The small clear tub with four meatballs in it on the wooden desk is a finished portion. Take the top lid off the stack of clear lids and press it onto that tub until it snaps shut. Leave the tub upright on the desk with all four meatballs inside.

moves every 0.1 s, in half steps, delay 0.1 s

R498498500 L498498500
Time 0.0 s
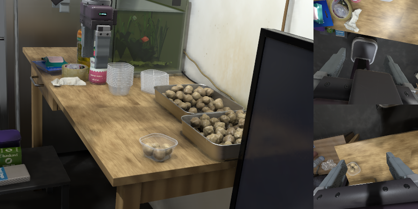C519 R470559487501600500457500590094e416457489 L429544585500600501543501410094e368454579

R499500512502506502500
R503500528504516504500
R507502547509528507500
R511504565511540509500
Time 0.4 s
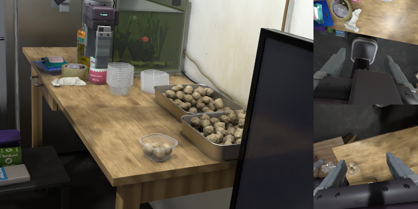C519 R471560491498600502465497594094e417458490 L429544585500600501543501410094e368454579

R515508579513548513500
R518508587517552512500 L496498502
R520508592519556512500
R520506592520556514500
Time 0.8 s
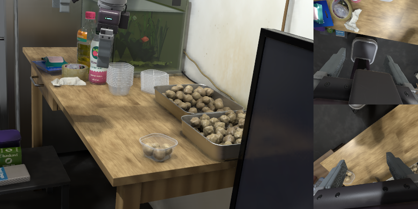C519 R475562509492599515502485599094e423463495 L429544585500600501543501410094e368454579

R521506594520556514500
R523508594518558514500
R523508594518558514500
R523506594519558512500
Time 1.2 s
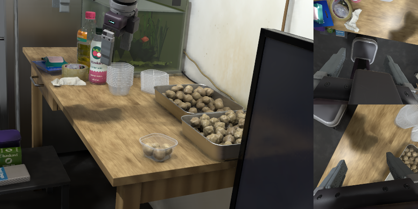C519 R480564529491595531546476586094e428470500 L429544585500600501543501410094e368454579

R522506592519556512500
R524506592519556512500
R526506592519558512500
R526506592519558512500
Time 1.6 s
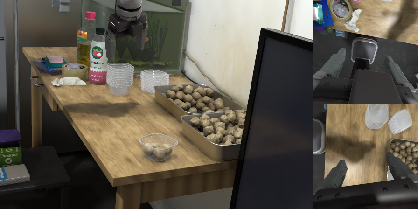C519 R485566549498589546579473555094e431475507 L429544585500600501543501410094e368454579

R526504590519558512500
R526506590518558514500
R528506589517556512500
R528506587517556512500
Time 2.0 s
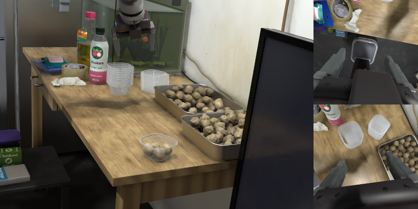C519 R491568569510583555597479513094e431481515 L429544585500600501543501410094e368454579

R526506588519558512500
R528506587519558512500
R527504581517554510500
R522504572515548508500
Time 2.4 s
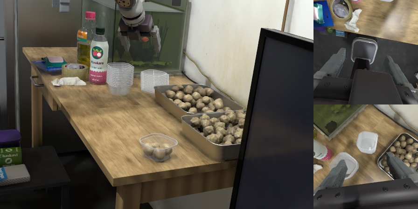C519 R497569586524578558596489474094e431488525 L429544585500600501543501410094e368454579

R518502556513540507500
R515502543509530505500
R509498527506518501500
R503498510504508500500
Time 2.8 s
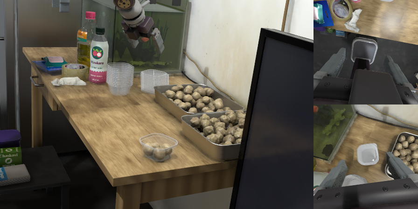C519 R501571600537575555584500445094e429495533 L429544585500600501543501410094e368453579

hold
hold
hold
hold
R496496498
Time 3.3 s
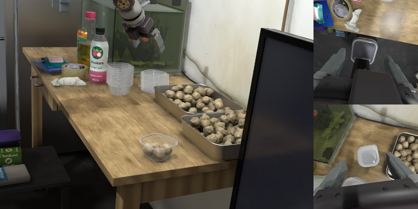C519 R502571601538574555582500443094e429495534 L429544585500600501543501410094e368453579

hold
hold
hold
R498500498 L498500498
R498510498e502514500 L498510498e502514500
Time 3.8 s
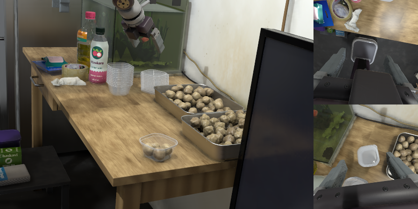C519 R501571601538574555582500443094e429495534 L429544585500600501543501410094e368454579

R498526498e502530500 L498528500e502530502
R498538498e502542500 L498540500e504540502
R498544498e502548502 L498544500e504542502
R498540498e500546500 L498540498e502542500
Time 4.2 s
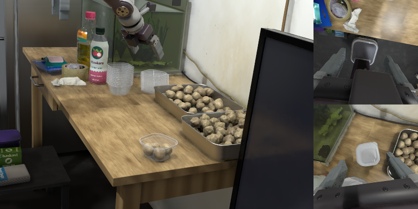C519 R501578600538574555582500443094e429500534 L429551585500600501543501410094e368459579

R498528498e500538500 L498530498e498540500
R498512498 L498512498
R496502498
hold
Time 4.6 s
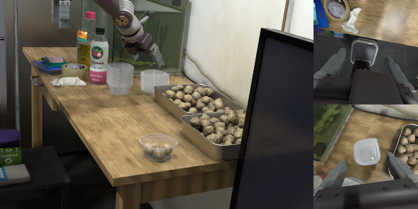C519 R501583600538574555582500443094e429507534 L429556585500600501543501410094e368466579

hold
hold
R505506509502500498500
R514512521506500495500
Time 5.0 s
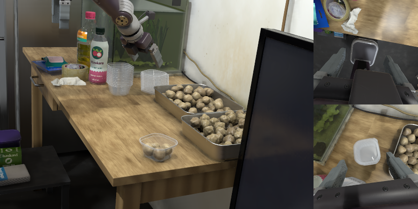C519 R501583600538574555582500443094e429507534 L429556585500600501543501410094e368466579

R519518528508500495500
R522520532508500495500
R521520530507500493500
R517518526507500493500
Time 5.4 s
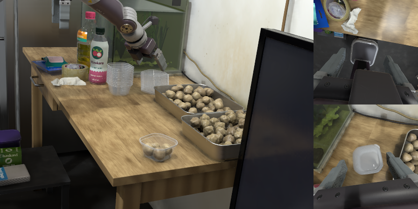C519 R506588607540570559583500444094e430518536 L429556585500600501543501410094e368466579

R512518519
R507516511504500498500
R505516508
R502510504
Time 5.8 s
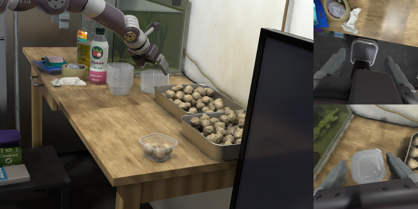C519 R509592611542568561583500444094e431530537 L429556585500600501543501410094e368466579

R498504500
hold
hold
R498498498
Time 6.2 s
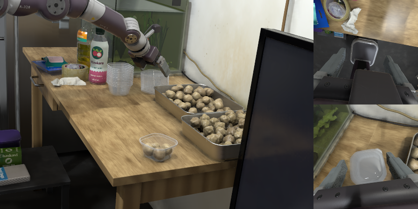C519 R509593611542567561583500444094e431534537 L429556585500600501543501410094e368466579

hold
hold
R496496498500500500488
hold
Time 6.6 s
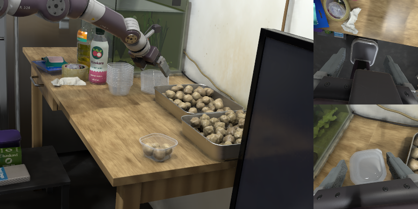C519 R509593611542567561583500444094e431534537 L429556585500600501543501410094e368466579

hold
hold
hold
R498488498
R498478498
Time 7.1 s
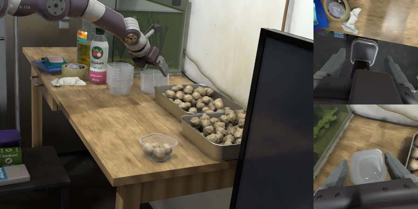C519 R509593611542567561583500444086e431534537 L429556585500600501543501410094e368466579

R496466498
R496458496
R496456496
R498464498
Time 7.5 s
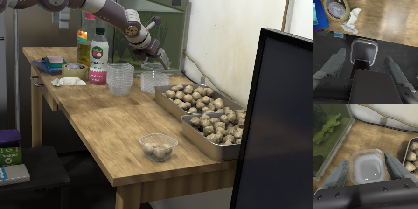C519 R509586611542567561583500444086e431528537 L429556585500600501543501410094e368466579

R498476498
hold
hold
hold
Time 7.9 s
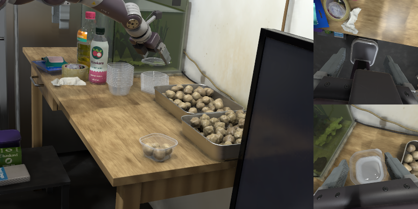C519 R509582611542567561583500444086e431524537 L429556585500600501543501410094e368466579

R498494482
R498490462
R498486442500502500500
R496482426
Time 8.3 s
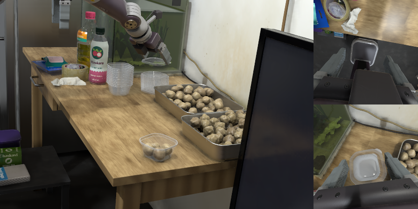C519 R509581606542567561582500443086e431519535 L429556585500600501543501410094e368466579

R496480410498502502500
R497478398498502502500
R496482392498502500500
R496486392500504500500
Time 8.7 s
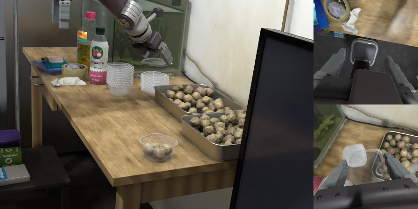C519 R510577586544567560581500442086e432503526 L429556585500600501543501410094e368466579

R496494392
R498500390498502502500
R498502390498502502500e510474443 Le502504500
R498504392
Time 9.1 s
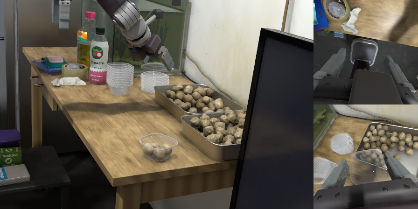C519 R510576562545567559580500440086e432495513 L429556585500600501543501410094e368466579

R498504392500504500500
R498504392
R498504390498502502500
R500504391498502502500
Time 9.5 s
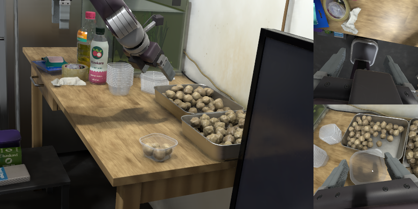C519 R510577541546567558578500438086e433491500 L429556585500600501543501410094e368466579

R500504391500504500500
R500504391
R498504392500502500500
R498504394498504500500
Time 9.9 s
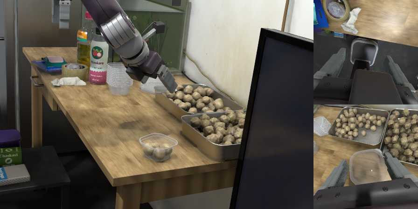C519 R511578514547567557577500436086e434491486 L429556585500600501543501410094e368466579

R500504395
R501504397
R500508407500502500500
R499514420
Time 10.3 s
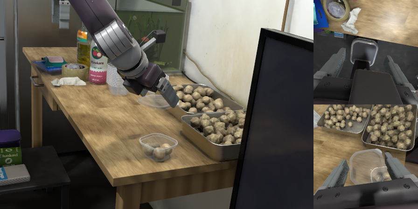C519 R511579491548568556576500435086e433494473 L429556585500600501543501410094e368466579

R498526442500502500500
R498534462
R497530476
R498522486
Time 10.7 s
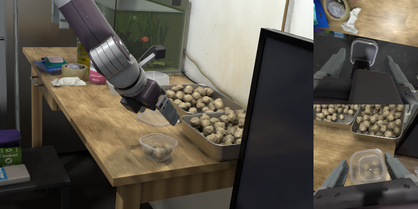C519 R511585480548568556576500435086e434500465 L429556584500600501543501410094e368466579

R497512494
hold
hold
hold
R498496500
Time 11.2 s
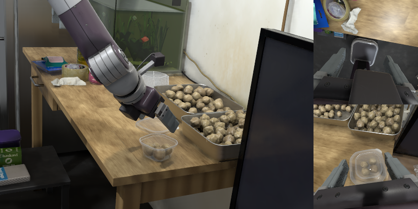C519 R511589478548568556575500434086e435503464 L429556585500600501543501410094e368466579

R498498500
R500508504
R505520509
R507524511
R507524509498502498500
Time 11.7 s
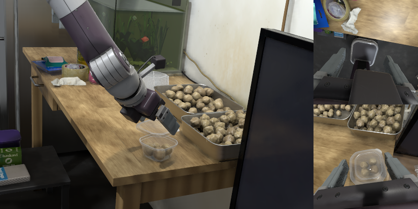C519 R512591478548568556575500434086e436505464 L429556585500600501543501410094e368466579

R505522508
R501520506
R500516504
R498512502
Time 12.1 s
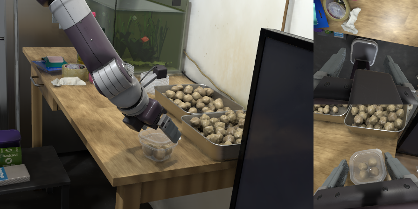C519 R513596480549568555575499434086e438510465 L429556585500600501543501410094e368466579

R496510502
R498506500
hold
R498498500
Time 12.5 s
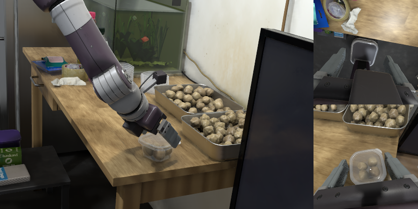C519 R514599480549568555575499434086e438512465 L429556585500600501543501410094e368466579

hold
hold
R498500500500500500490
R498502500
R498506500
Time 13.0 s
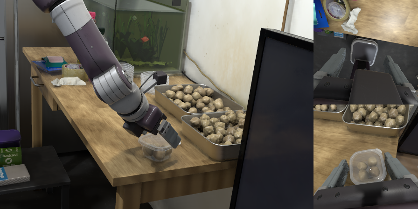C519 R514599480549568555575499434086e438512465 L429556585500600501543501410094e368466579

R498512502
R498516502
R498520500
R496524500
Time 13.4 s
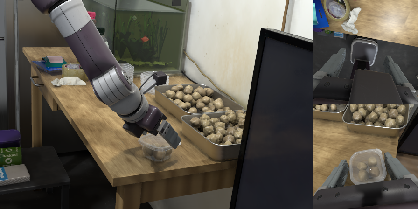C519 R514600480549567555575499434086e438513465 L428556585500600501543501410094e368466579

R498526500
R498528500 L502500500
hold
hold
R498512500
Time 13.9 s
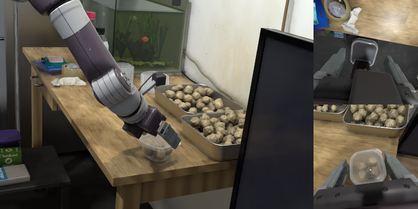C519 R514600480550566556575499434086e439514464 L428556585501600501543501410094e368466579

R498500500496500502510
R498498500
hold
hold
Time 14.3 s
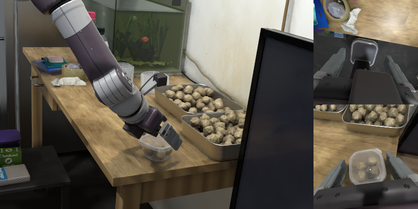C519 R514600480549567555575500434094e438513464 L429556585500600501543501410094e368467579

R494490503
R496480502
R496466498
R484454486
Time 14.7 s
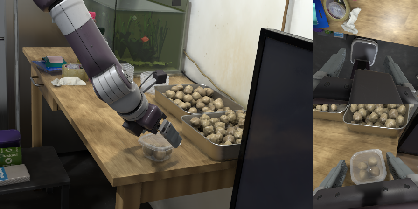C519 R514598480549568555575499434094e438511465 L429556585500600501543501410094e368466579

R473446471
R464444464
R462446462
R468458467
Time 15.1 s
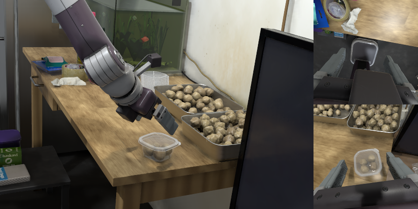C519 R510589476549568555575499434094e433501462 L429556585500600501543501410094e368466579

R475470477
R485482488
hold
hold
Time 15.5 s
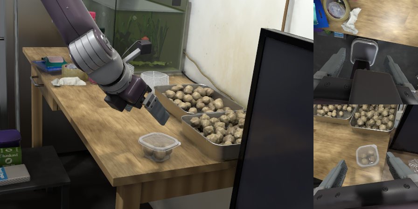C519 R504581469549568555575499434094e429495460 L429556585500600501543501410094e368466579

hold
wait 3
R496498502
hold
hold
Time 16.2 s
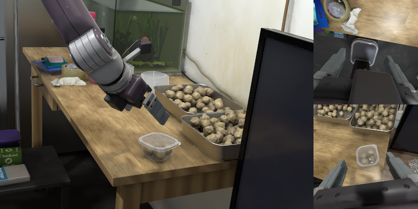C519 R504581469549568555575499434094e429495460 L429556585500600501543501410094e368466579

hold
hold
hold
hold
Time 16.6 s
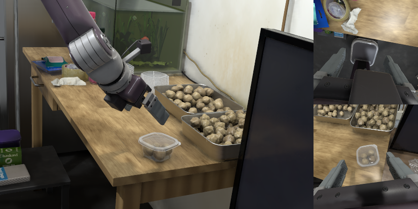C519 R504581469549568555575499434094e429495460 L429556585500600501543501410094e368466579

hold
hold
hold
hold
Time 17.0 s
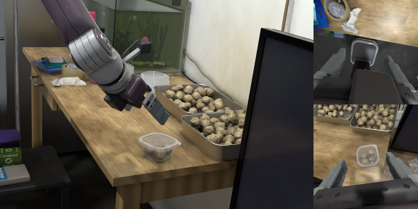C519 R504581469549568555575499434094e429495460 L429556585500600501543501410094e368466579

done
